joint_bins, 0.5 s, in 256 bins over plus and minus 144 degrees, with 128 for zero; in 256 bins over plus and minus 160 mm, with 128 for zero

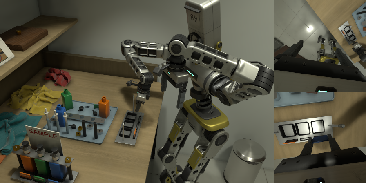R joints 90 40 -104 131 -106 91 122, 326 -153 111, 12 -19 -97, -49 -86 10, 49. L joints 154 44 -123 95 -46 103 -136, 370 235 443, 0 0 -100, 0 -100 0, 110. Torso joints 439. Base. Camera 820 892 977, -35 -76 -55, -92 40 4

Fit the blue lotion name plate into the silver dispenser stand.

123 123 123 126 122 126 136 99 128 128 128 128 128 128 128 255 129 128 128 128
